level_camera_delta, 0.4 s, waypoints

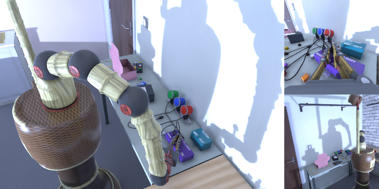R 206 918 733, 43 14 89, 90 -2 -43, 11. Base. Camera 992, 1 63 77, 100 -1 0

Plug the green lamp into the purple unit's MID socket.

R499518500499501501489 B500500500
